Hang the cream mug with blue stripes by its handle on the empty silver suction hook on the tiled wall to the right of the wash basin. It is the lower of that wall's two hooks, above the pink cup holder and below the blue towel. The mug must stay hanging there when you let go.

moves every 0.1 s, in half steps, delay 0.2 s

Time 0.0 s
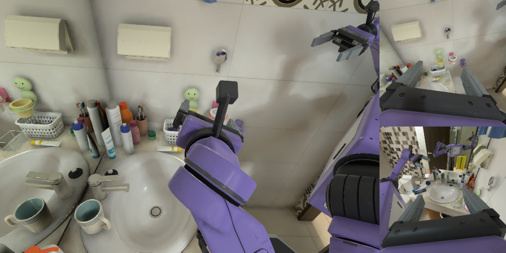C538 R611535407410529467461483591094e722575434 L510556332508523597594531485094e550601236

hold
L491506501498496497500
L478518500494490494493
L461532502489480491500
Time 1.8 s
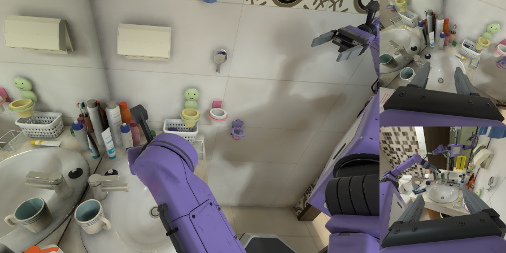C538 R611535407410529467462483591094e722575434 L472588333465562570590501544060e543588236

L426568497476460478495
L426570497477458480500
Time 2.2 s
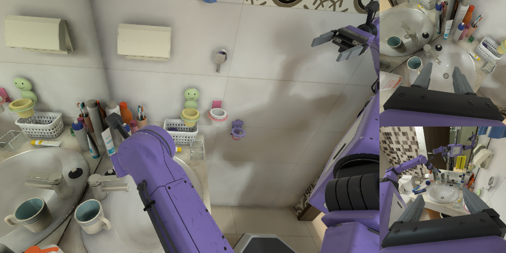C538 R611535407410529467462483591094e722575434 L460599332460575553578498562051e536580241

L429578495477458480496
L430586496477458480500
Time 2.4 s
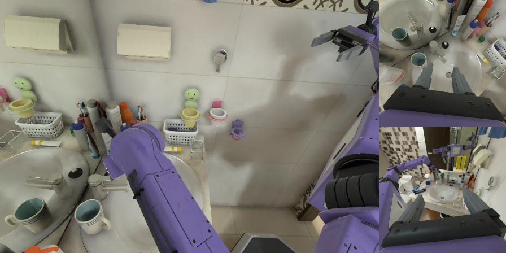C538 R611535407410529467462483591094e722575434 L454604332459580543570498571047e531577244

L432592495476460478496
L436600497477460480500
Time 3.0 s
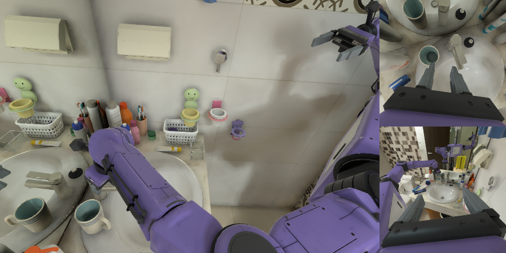C538 R611535407410529467462483591094e722575434 L438627331466593513543503590039e518568264

hold
L497512499497496499500
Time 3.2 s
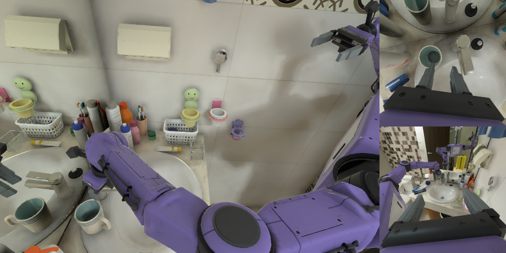C538 R610535407410529467462483591094e722575434 L435634331468595507537506593039e515568271

hold
hold
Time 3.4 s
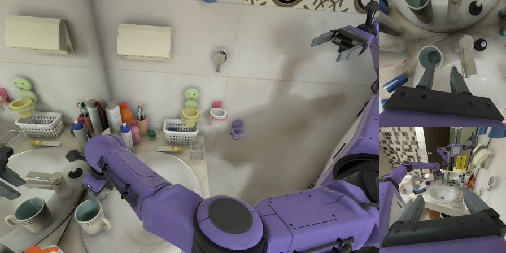C538 R610535407410529467462483591094e722575434 L434637331469595505535506593039e514569274

hold
L491518497
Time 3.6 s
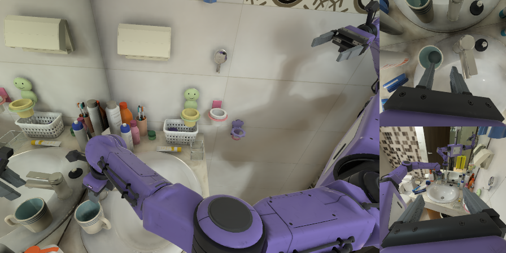C538 R611535407410529467461483591094e722575434 L434637331469595504535507594039e514569275

L482534495500498500500
L472554495
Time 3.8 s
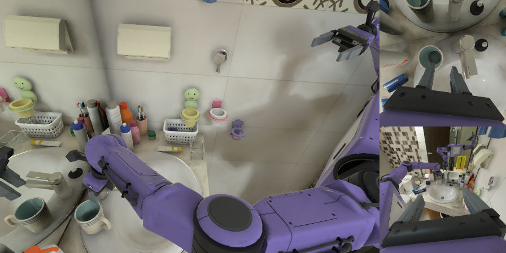C538 R611535407410529467461483591094e722575434 L434637331469595504535507594039e514569275

L471562496
L472564497
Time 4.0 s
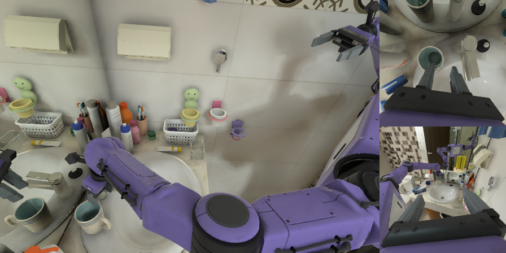C538 R611535407410529467461483591094e722575434 L433640331469595504534507594039e514569276

L476558500
L481550501
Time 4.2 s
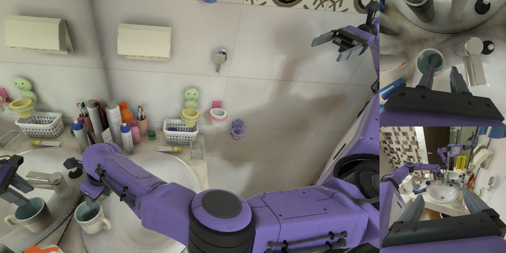C538 R611535407410529467462483591094e722575434 L430645330469595504534507594039e513571279

L487542502
L491530501
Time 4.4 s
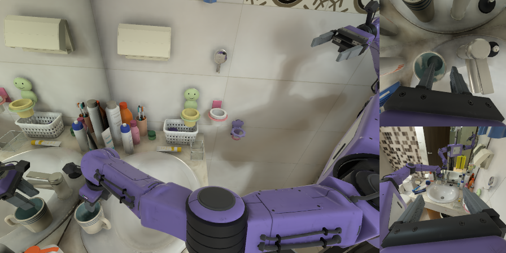C538 R610535407410529467462483591094e722575434 L428650330469595504534507594039e512573282

hold
hold
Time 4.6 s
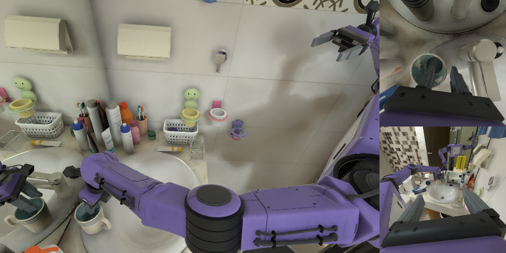C538 R611535407410529467462483591094e722575434 L427653330469595504534507594039e512576285

L500500500500500500461
hold
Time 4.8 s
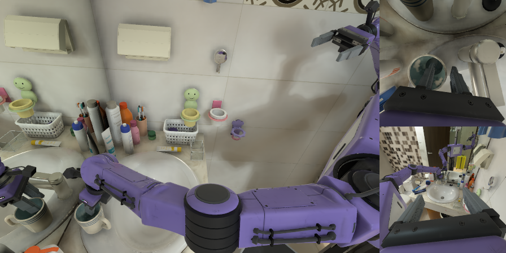C538 R610535407410529467461483591094e722575434 L427655331469595504534507594039e512577286

hold
hold
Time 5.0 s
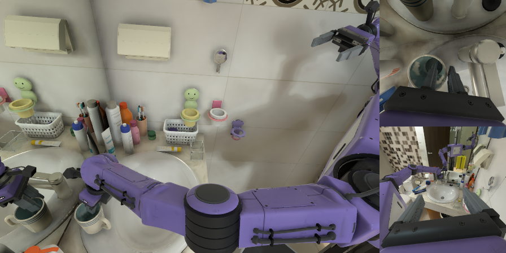C538 R611535407410529467461483591094e722575434 L427655331469595504534507594014e512577286

L501504502
hold
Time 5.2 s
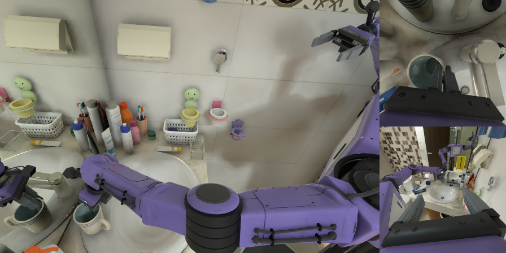C538 R611535407410529467461483591094e722575434 L427654330468595503534508594011e512577286

hold
L507480500
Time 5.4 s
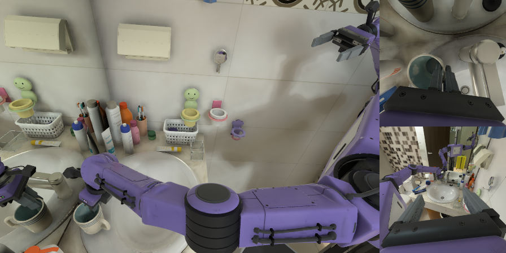C538 R611535407410529467461483591094e722575434 L427654330468595503534508594010e512576286

L512452497503502498500e506484462
L518414495502506499500e510468450
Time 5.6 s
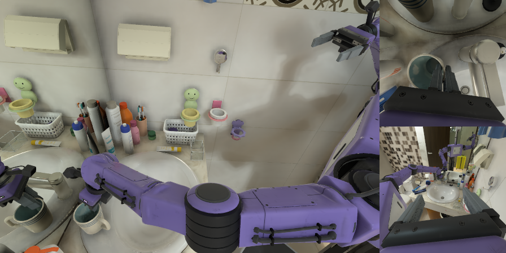C538 R611535407410529467461483591094e722575434 L427654330468595503534508594010e512576286

L527384494500510500500
L537366502500516500500
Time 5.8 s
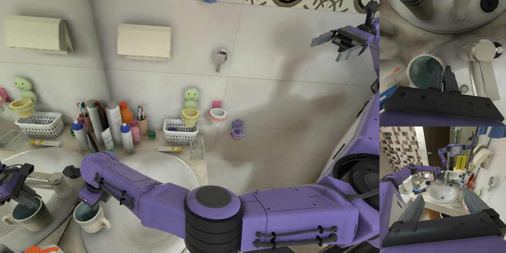C538 R610535407410529467461483591094e722575434 L428651330469595504534507594010e512575284

L548362511499522498500
L557374524499532498500
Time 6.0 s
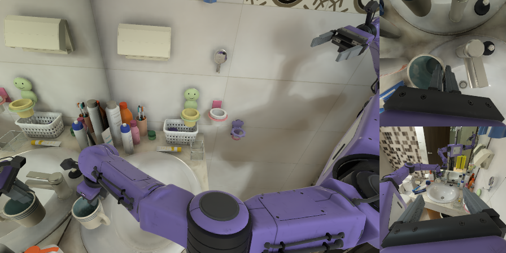C538 R610535407410529467461483591094e722575434 L430641330469595505537507593010e513572280

L566392537498542497500
L572414546498548497500
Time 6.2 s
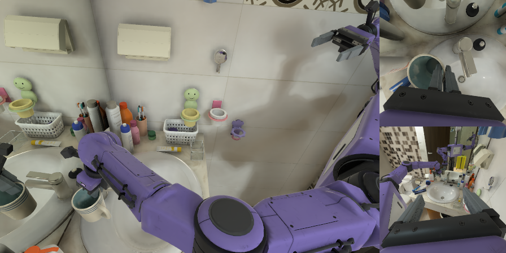C538 R611535407410529467461483591094e721575434 L434630331470595507543507590010e514569275

L573432552498552497500
L572450557497552495500
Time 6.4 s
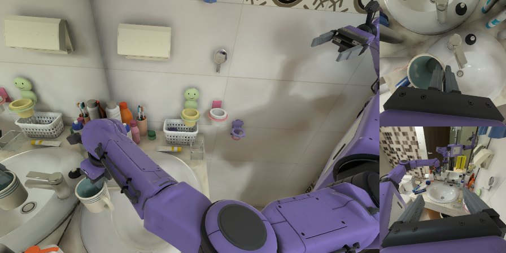C538 R610535407410529467461483591094e721575434 L439622334471595510553507585010e516566271

L571460559497552495500
L569468560495552496500
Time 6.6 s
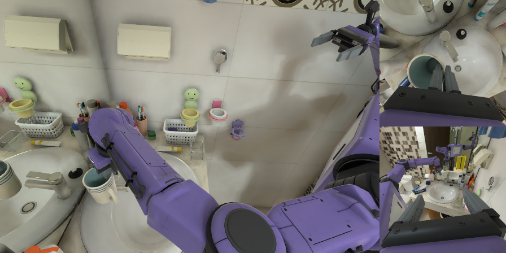C538 R610535407410529467461483591094e721575434 L445617338474595514564507576010e517564269

L569470560495552496500
L571474559495552496500
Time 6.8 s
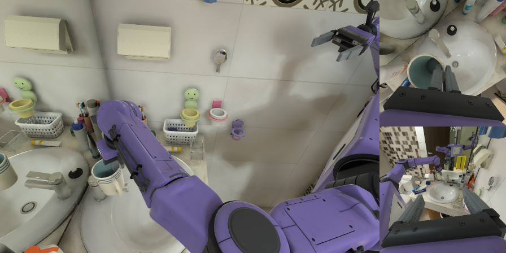C538 R610535407410529467461483591094e721575434 L450614342477596516575507566010e517563269

L570474557495550496500
L568474555492550496500
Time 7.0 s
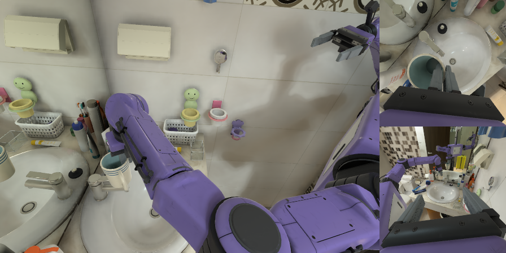C538 R610535407410529467461483591094e721575434 L456612347481596518584507554010e517562270

L568474555492550496500
L567474554489550495500
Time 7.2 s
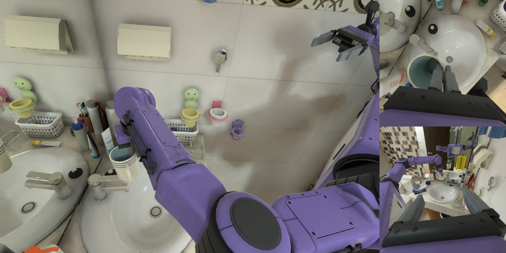C538 R610535407410529467461483591094e721575434 L461610352484597519591506542010e517561271

L567474554489550495500
L569474552488550496500
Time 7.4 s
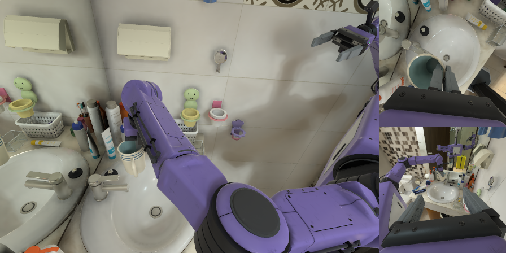C538 R610535407410529467461483591094e721575434 L467608356488598519596506529010e516559273

L566474552488550496500
L568474551486550497500
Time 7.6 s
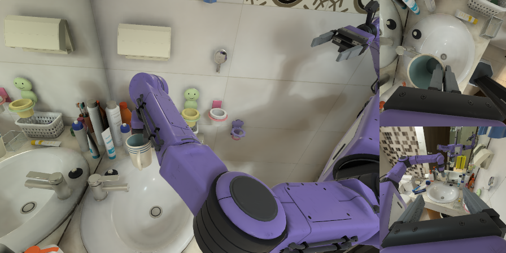C538 R610535407410529467461483591094e721575434 L472606360492598517599505515010e516557276

L565474550486548497500
L565474550487548499500
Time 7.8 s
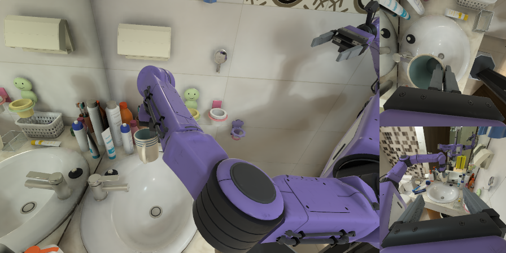C538 R610535407410529467461483591094e721575434 L478604365495599514600505501010e516555280

L565474550487548499500
L565474550488550501500e504478555
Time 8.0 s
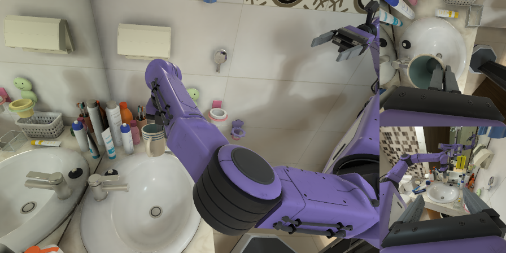C538 R610535407410529467462483591094e721575434 L483602369498599511599504487010e516552284

L563474551487550502500
L563476551487550502500
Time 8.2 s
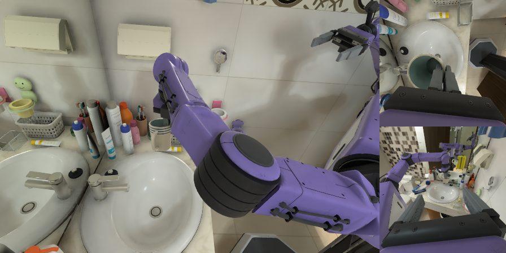C538 R610535407410529467462483591094e721575434 L488600373499600508596503473010e516550288

L562476552486548504500
L562474552487548506500
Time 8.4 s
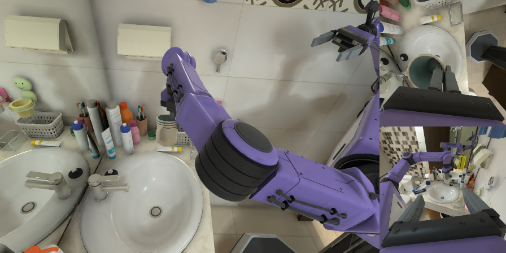C538 R610535407410529467461483591094e721575434 L493598377500600504592502460010e517548293

L563472554487548506500
L562472552489550505500
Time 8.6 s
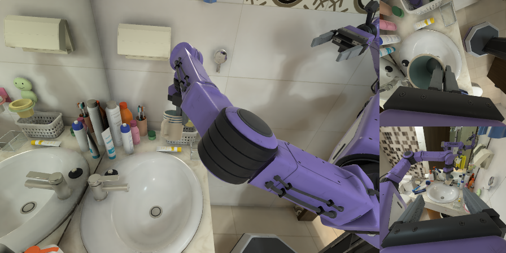C538 R610535407410529467461483591094e721575434 L498597381499600500585501448010e518546298

L561474555489550505500
L561476555488550508500
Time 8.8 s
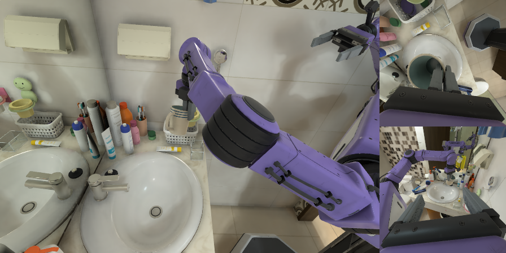C538 R610535407410529467462483591094e721575434 L503595386497600497577500437010e519543303

L560476556489548509500
L560474556489548509500
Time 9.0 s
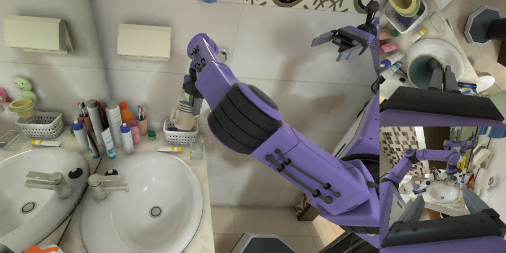C538 R610535407410529467462483591094e721575434 L508593390495600494568499426010e521541309

L561472558492548510500
L560472561492550510500
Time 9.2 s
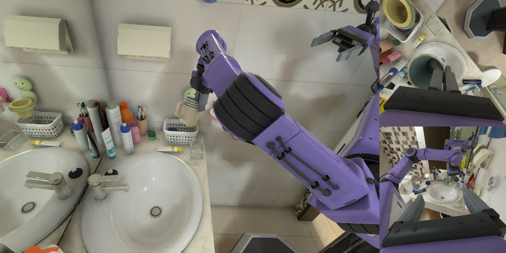C538 R610535407410529467462483591094e721575434 L513591395492599492557498418010e524539314

L560474561493550512500
L558474562493550512500
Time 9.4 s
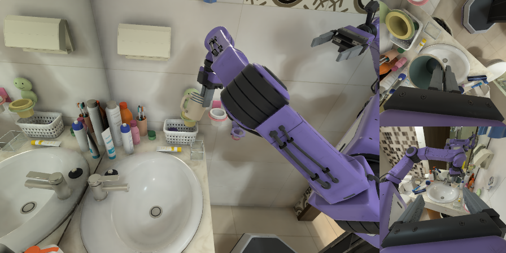C538 R610535407410529467462483591094e721575434 L518589399488599491545497411010e527537319

L560474564495548513500
L559474566495548513500
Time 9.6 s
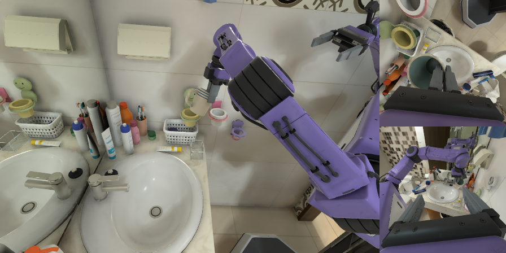C538 R610535407410529467462483591094e721575434 L522587404484598491532496405010e531535324

L559474566497550514500
L559474566497550514500
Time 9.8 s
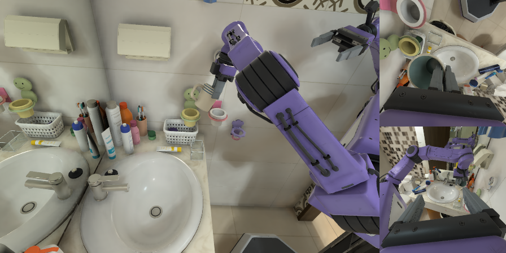C538 R610535407410529467462483591094e721575434 L527585409479597491519495402010e535534329

L559474566497550514500
L556474566496548512500
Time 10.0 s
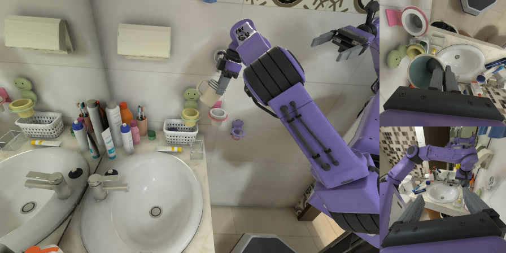C538 R611535407410529467462483591094e721575434 L532583415475597493506495400010e540533334

L554476562496544512500
L545480552498536511500
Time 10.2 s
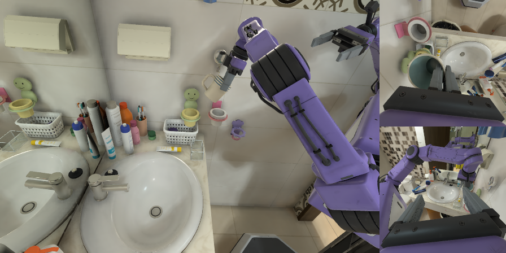C538 R610535407410529467462483591094e721575434 L537581420471595496492493401010e544533338

L536484539498528508500
L522488522501518504500
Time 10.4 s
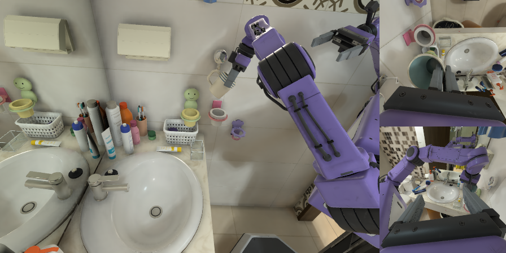C538 R611535407410529467462483591094e721575434 L541579425467595499480492402010e549533342

hold
hold
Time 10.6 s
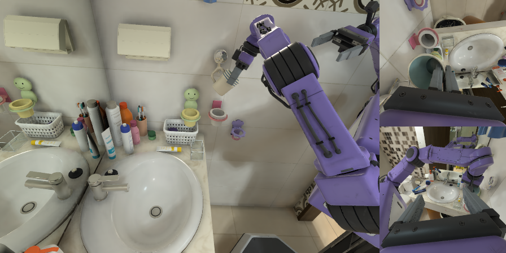C538 R611535407410529467462483591094e721575434 L544578429465594501473490404010e553533344

L500498500
hold
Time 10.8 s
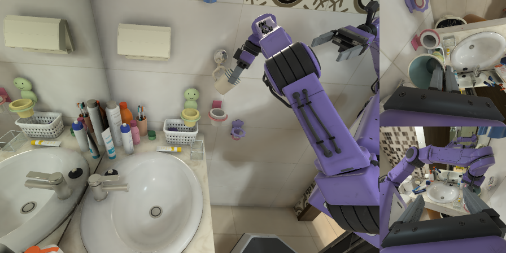C538 R611535407410529467461483591094e721575434 L545577429465594502470491405010e554533345

hold
L502502521506502501500
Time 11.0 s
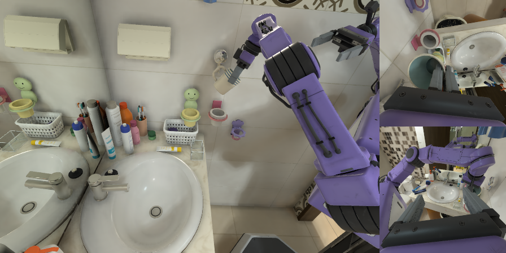C538 R610535407410529467461483591094e722575434 L544577429465594502470491405010e554533345

L504506538511504502500
L505510554515504504500
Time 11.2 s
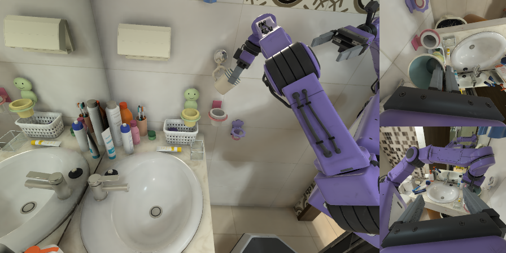C538 R611535407410529467461483591094e722575434 L545577429465594502470491405010e554533345

L506516559515504504500
L503520551513500508500
